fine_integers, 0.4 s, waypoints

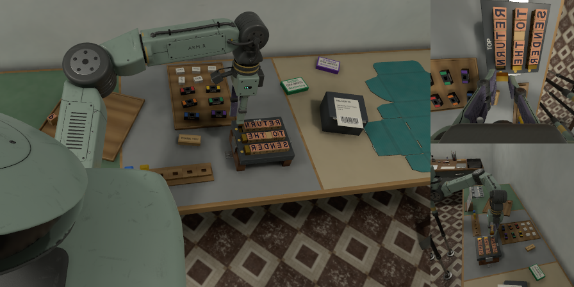R 611 -377 129, -14 0 -99, -99 -4 14, 23. Base. Camera -33 -188 865, 59 -12 -80, -11 -99 7
61121,-37682,12852,21965,-21032,-1569,2321,0,0,0

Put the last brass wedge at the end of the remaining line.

61060,-38125,11069,22063,-20866,-1424,1900,0,4,0
